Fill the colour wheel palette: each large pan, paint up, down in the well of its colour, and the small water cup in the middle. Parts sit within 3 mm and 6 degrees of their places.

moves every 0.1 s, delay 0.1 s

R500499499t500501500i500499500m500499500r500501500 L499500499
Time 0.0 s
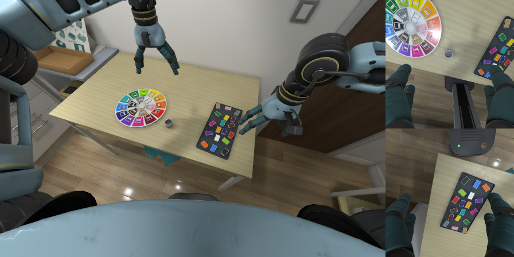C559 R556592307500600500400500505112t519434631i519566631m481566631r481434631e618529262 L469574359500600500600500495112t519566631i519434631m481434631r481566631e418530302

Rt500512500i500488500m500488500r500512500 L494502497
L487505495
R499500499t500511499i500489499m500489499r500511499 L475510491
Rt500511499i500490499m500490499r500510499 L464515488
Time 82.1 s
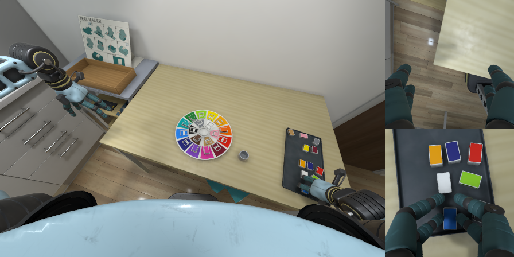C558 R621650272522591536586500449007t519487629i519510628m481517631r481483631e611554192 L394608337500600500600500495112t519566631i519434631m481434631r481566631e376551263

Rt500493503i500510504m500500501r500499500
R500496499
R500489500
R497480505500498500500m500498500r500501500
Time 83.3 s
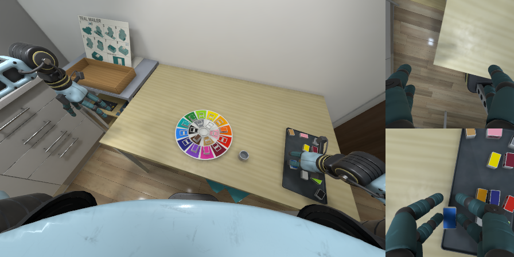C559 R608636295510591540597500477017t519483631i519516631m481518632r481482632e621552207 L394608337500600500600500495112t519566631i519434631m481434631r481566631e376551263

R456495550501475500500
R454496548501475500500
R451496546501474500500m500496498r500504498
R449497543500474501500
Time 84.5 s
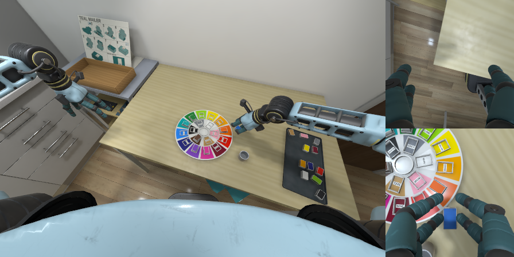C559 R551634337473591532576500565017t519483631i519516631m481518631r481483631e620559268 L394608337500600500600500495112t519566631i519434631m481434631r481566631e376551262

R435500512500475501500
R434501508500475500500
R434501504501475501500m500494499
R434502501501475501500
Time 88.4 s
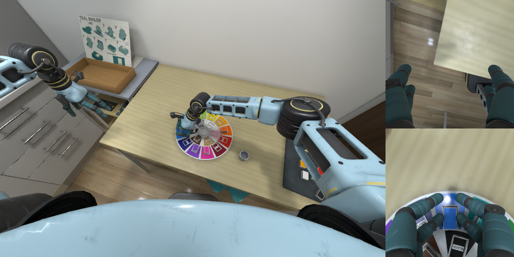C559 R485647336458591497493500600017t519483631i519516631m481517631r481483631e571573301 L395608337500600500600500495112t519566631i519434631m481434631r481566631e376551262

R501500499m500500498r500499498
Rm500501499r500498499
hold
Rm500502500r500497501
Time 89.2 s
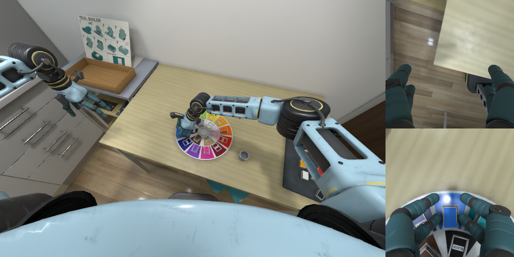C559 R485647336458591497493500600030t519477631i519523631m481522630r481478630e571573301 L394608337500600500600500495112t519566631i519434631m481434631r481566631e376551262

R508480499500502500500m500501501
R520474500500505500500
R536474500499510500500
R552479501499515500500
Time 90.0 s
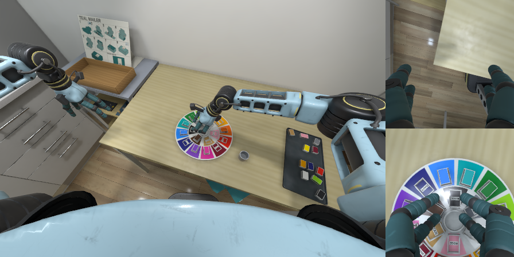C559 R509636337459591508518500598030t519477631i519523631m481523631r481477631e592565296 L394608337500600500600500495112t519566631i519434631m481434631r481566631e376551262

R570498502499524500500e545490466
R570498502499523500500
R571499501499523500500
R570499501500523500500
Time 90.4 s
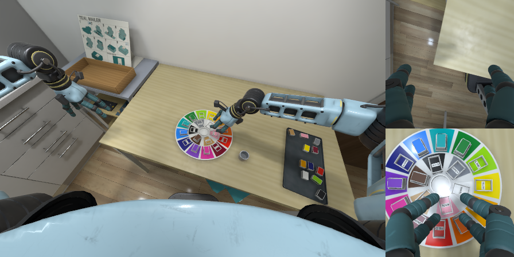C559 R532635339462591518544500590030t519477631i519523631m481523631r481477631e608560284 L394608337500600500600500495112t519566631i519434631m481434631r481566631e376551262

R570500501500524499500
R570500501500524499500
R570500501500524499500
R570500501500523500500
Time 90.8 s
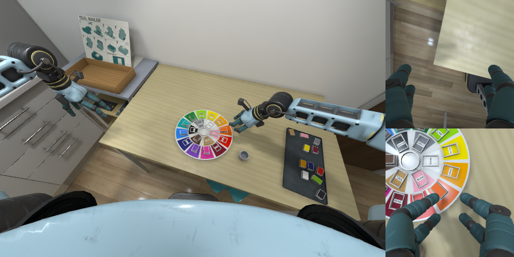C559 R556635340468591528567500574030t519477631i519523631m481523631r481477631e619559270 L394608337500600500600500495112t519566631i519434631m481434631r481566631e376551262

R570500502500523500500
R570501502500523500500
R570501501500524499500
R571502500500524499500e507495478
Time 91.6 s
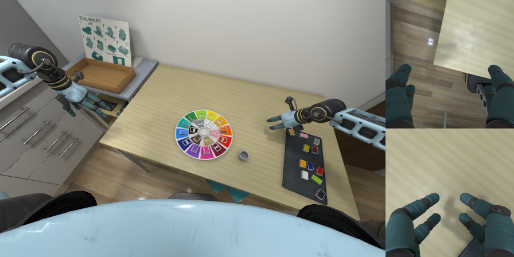C559 R604636342488591540596501528030t519477631i519523631m481523631r481477631e626557250 L394608337500600500600500495112t519566631i519434631m481434631r481566631e376551263

R567507500500523500500
R560511499500522499500
R547514500500519499500
R531517500500515499500
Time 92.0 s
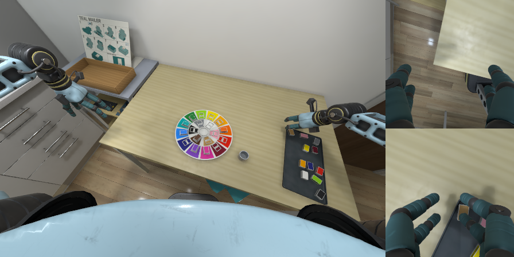C559 R624638342497591542600501504030t519477631i519523631m481523631r481477631e627558248 L394608337500600500600500495112t519566631i519434631m481434631r481566631e376551263

R516515499500510499500
R506509499
R501504499
hold
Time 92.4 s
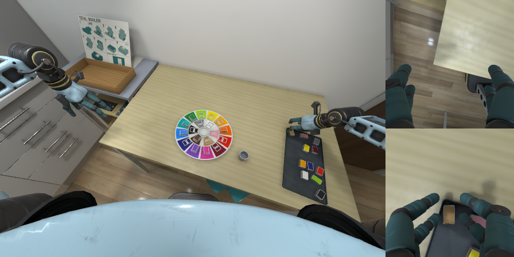C559 R633644342504591541599500490030t519477631i519523631m481523631r481477631e626559250 L394608337500600500600500495112t519566631i519434631m481434631r481566631e376551262

hold
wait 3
R498499499
hold
hold
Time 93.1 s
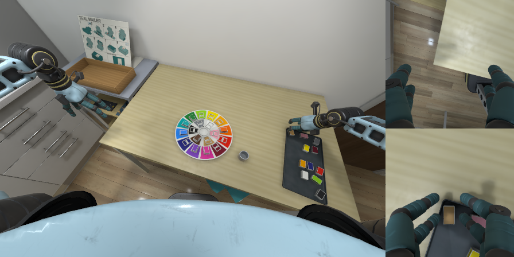C559 R633644342504591542599500490030t519477631i519523631m481523631r481477631e626559251 L394608337500600500600500495112t519566631i519434631m481434631r481566631e376551262

hold
R500503499500502500500
R500507499
R500510499501502500500
R500510499
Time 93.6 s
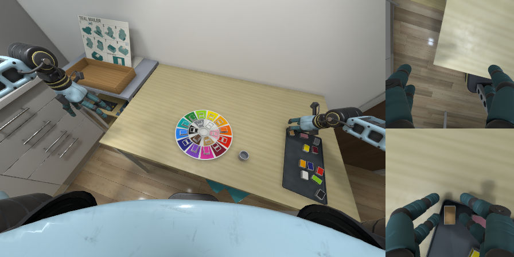C559 R633645342505591541599500489030t519477631i519523631m481523631r481477631e626559251 L394608337500600500600500495112t519566631i519434631m481434631r481566631e376551262

R500508499
R500506499500500500500
R503503499
R506501498
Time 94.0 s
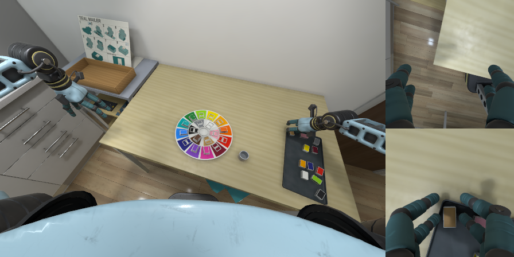C559 R633648342505591542599500488030t519477631i519523631m481523631r481477631e626560252 L394608337500600500600500495112t519566631i519434631m481434631r481566631e376551262

R508499498
R508499498
R504499498
R500500499
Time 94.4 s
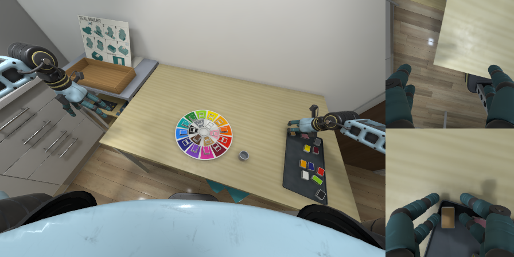C559 R635648342505591542599500488030t519477631i519523631m481523631r481476631e626560252 L394608337500600500600500495112t519566631i519434631m481434631r481566631e376551262

R498502499r500501500
R497504500
hold
R499502499
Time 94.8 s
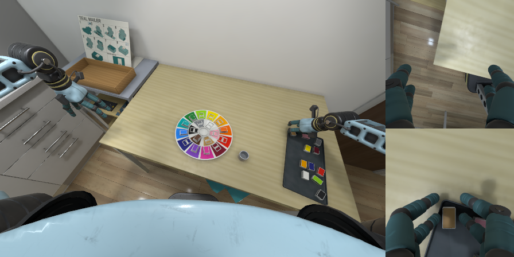C559 R635649342505591542599500488030t519477631i519523631m481523631r481477631e626561252 L394608337500600500600500495112t519566631i519434631m481434631r481566631e376551262

hold
Rr500498501
hold
Rt500505500i500495500m500494500r500503501
Rr500504501
Rt500505500i500495500r500504500
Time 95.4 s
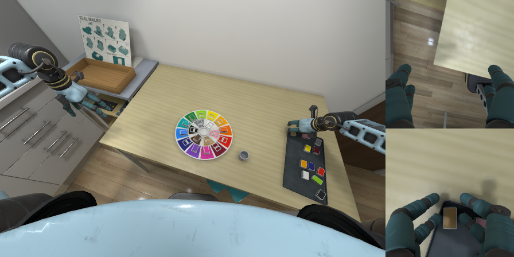C559 R635649342505591542599500488028t519478631i519522631m481522631r481479631e626561253 L394608337500600500600500495112t519566631i519434631m481434631r481566631e376551263

Rt500503499i500496499m500495498r500505499
Rt500508497i500487496m500486495r500514495
Rt500513495i500480492m500479491r500522492
R501501499t500510496i500484493m500481492r500520492
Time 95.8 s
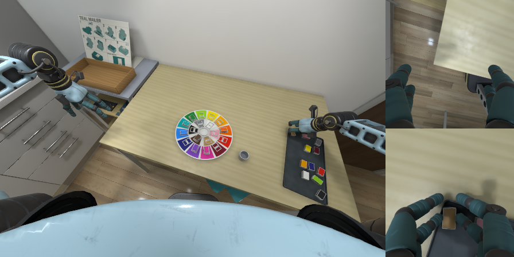C559 R635649342505591542599501488018t519483630i519517630m481517631r481481631e626561253 L394608337500600500600500495112t519566631i519434631m481434631r481566631e376551263

R501494499t500493503i500509503m500502501r500502500
R499486499t500491504m500503501
R492474498500499500500m500503501
R481466497500498500500i500505502
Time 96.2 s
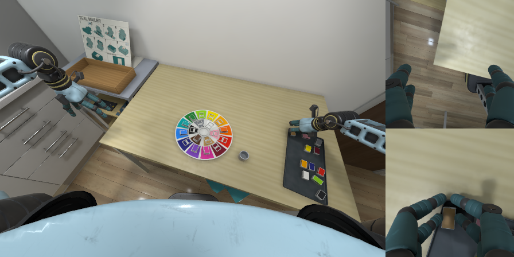C559 R634648342505591542599500488005t519488629i519509628m481516631r481481631e626560252 L394608337500600500600500495112t519566631i519434631m481434631r481566631e376551263

R464467496500496500500m500501500
R449474495500494500500
R438483494500493500500
R434489493500493500500
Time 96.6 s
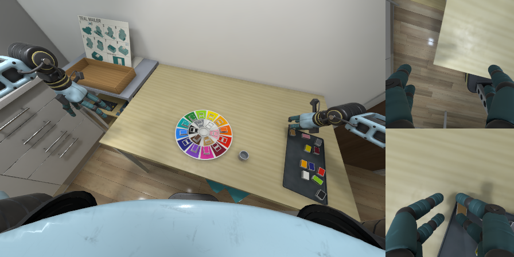C559 R624637341504591542600500491017t519483631i519517631m481517631r481483631e627558247 L394608337500600500600500495112t519566631i519434631m481434631r481566631e376551263

R432493493500493501500
R432495493500493501500e499498514
R433497492500492501500
R433497493500492500500m500499500
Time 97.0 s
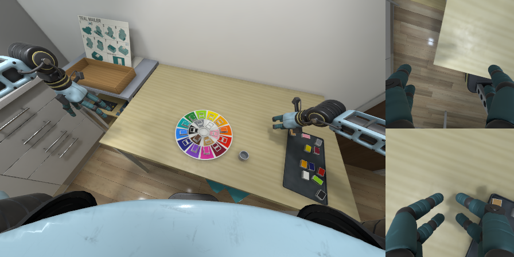C559 R602634339500591542600500499018t519483631i519517631m481517631r481483631e627558248 L394608337500600500600500495112t519566631i519434631m481434631r481566631e376551263

R433498492500492500500
R433499492500493501500
R433499492500493501500
R433500493500493501500
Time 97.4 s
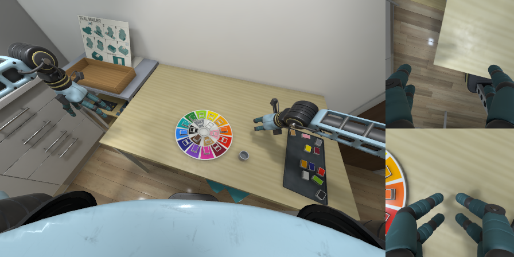C559 R579634336497591542600499508018t519483631i519517631m481517631r481483631e625558256 L394608337500600500600500495112t519566631i519434631m481434631r481566631e376551263

R433500493500492501500e481506541
R433501492500492501500e476505544
R433501492500492500500
R433502492500493500500
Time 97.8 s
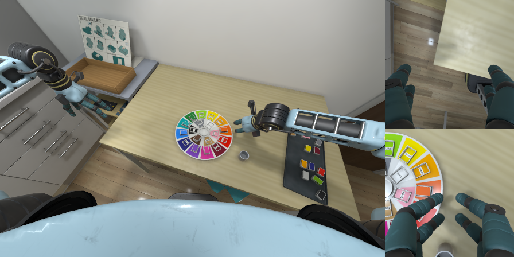C559 R556634334493591542599500517018t519483631i519517631m481517631r481483631e619560269 L394608337500600500600500495112t519566631i519434631m481434631r481566631e376551262

R433503492500493501500
R435505492500493501500
R441509493500493501500
R449513494500493500500
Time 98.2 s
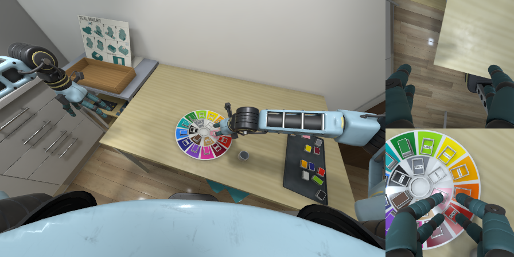C559 R533635332490591541597500525018t519483631i519517631m481517631r481483631e608563284 L394608337500600500600500495112t519566631i519434631m481434631r481566631e376551262

R464517495500494501500
R479518496500496501500
R492513497
hold
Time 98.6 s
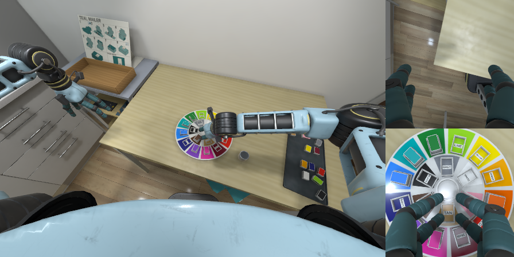C559 R519640330487591540595500532018t519483631i519517631m481517631r481483631e598568291 L394608337500600500600500495112t519566631i519434631m481434631r481566631e376551262

hold
hold
hold
hold
hold
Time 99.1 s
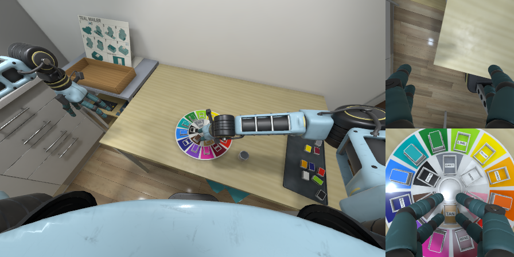C559 R518642330486591540595500532018t519483631i519517631m481517631r481483631e597569292 L394608337500600500600500495112t519566631i519434631m481434631r481566631e376551262

R502499500
hold
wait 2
R501492499t500494500i500506500m500506500r500494500
R503485499e503489501
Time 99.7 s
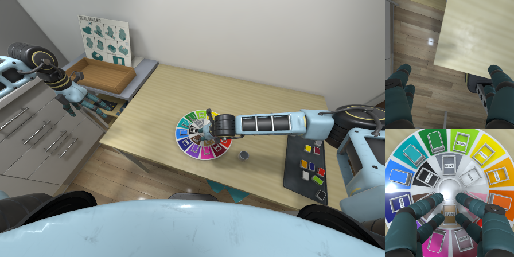C559 R518642330486591540595500532018t519483631i519517631m481517631r481483631e597569291 L394608337500600500600500495112t519566631i519434631m481434631r481566631e376551262

R514477500
R528476502500502500500
R545479504500505500500
R557485505500507500500
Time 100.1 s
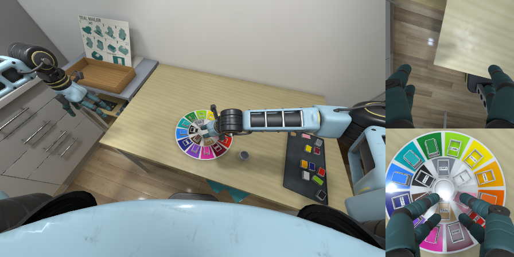C559 R522636330486591540595500532029t519477631i519522631m481522631r481478631e601565290 L394608337500600500600500495112t519566631i519434631m481434631r481566631e376551262

R565491506500508500500
R567495506500509499500
R567497506500509499500
R567498506500509499500
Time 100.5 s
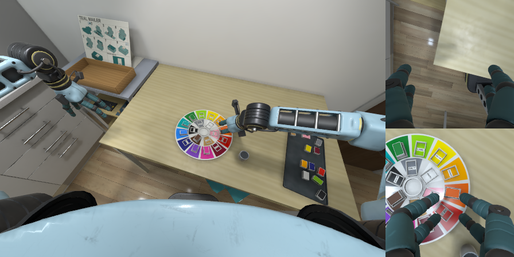C559 R545631333490591541598501522029t519477631i519523631m481522631r481477631e614561277 L394608337500600500600500495112t519566631i519434631m481434631r481566631e376551262

R567498507500509500500
R567499507500509500500e519491462
R567500506500509500500
R567500506500509499500
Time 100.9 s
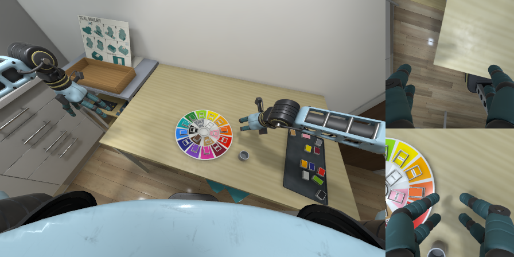C559 R567631336494591542599501512029t519477631i519523631m481522631r481477631e622559263 L394608337500600500600500495112t519566631i519434631m481434631r481566631e376551262

R567500506500509499500
R567500507500510499500
R567501506500510499500
R567502506500509500500
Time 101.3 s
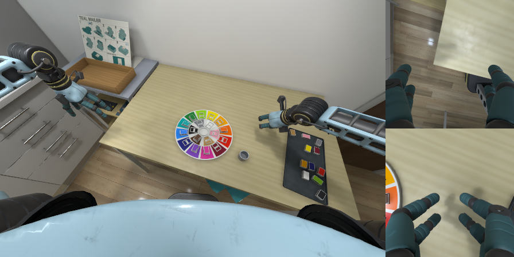C559 R588631338498591542600501503029t519477631i519523631m481522631r481477631e626557252 L394608337500600500600500495112t519566631i519434631m481434631r481566631e376551262

R567503506500509500500
R567504506500509500500
R566507506500509499500
R565510506501509499500
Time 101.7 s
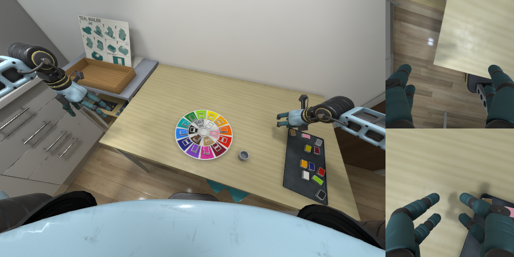C559 R613633341503591541600501491029t519477631i519523631m481522631r481477631e627557247 L394608337500600500600500495112t519566631i519434631m481434631r481566631e376551263

R557517505501509499500
R547522504501508499500
R530524502500507499500
R516522501500505499500e497504513
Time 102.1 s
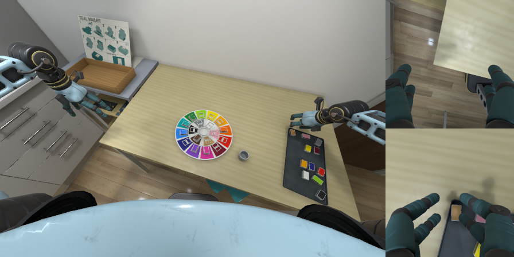C559 R632638343507591542598501481029t519477631i519523631m481522631r481477631e627558249 L394608337500600500600500495112t519566631i519434631m481434631r481566631e376551262

R505515500e498501510
R501507499
hold
hold
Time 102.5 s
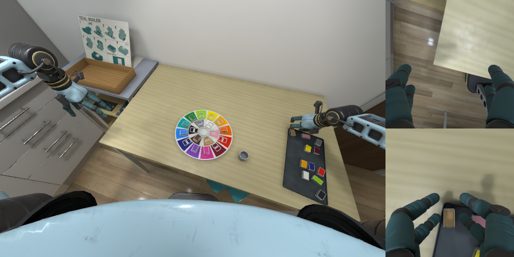C559 R635643343509591541597500477029t519477631i519523631m481522631r481477631e626559252 L394608337500600500600500495112t519566631i519434631m481434631r481566631e376551262

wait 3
R499499500
R498499500
hold
hold
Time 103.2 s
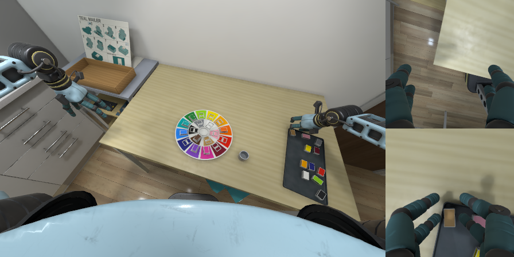C559 R635644343509591541597500478029t519477631i519523631m481522631r481477631e626559252 L394608337500600500600500495112t519566631i519434631m481434631r481566631e376551262

hold
R499501497
R499503496
R499507495
R499509495
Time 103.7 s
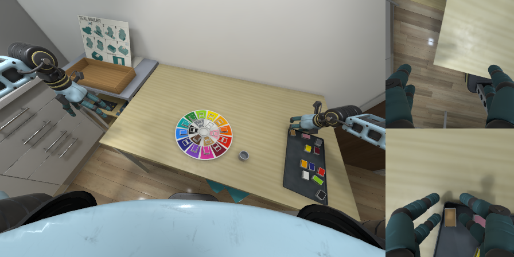C559 R634644342509591541597500478029t519477631i519523631m481522631r481477631e626559252 L394608337500600500600500495112t519566631i519434631m481434631r481566631e376551262

R500510496
R500509497
R500506498
R499504499
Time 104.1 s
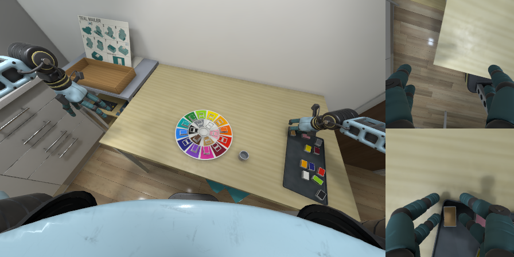C559 R634647341509591541597500477029t519477631i519523631m481522631r481477631e626559252 L394608337500600500600500495112t519566631i519434631m481434631r481566631e376551262

R500502499
R502500499
R505499498
R508498497
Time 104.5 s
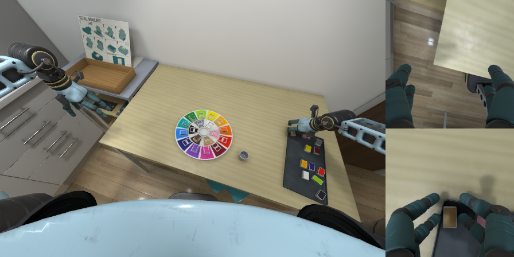C559 R634648341509591541597500478029t519477631i519523631m481522631r481477631e626560252 L394608337500600500600500495112t519566631i519434631m481434631r481566631e376551262

R511498496
R512498496
R507499498
R501499499
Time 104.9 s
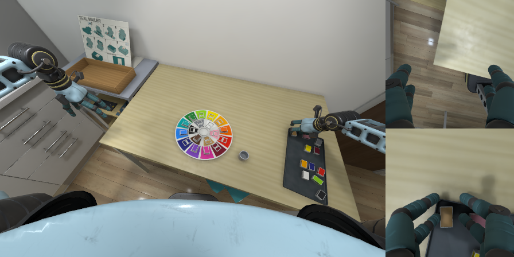C559 R637648341509591541597500477029t519477631i519523631m481522631r481477631e626560252 L394608337500600500600500495112t519566631i519434631m481434631r481566631e376551262

hold
hold
hold
hold
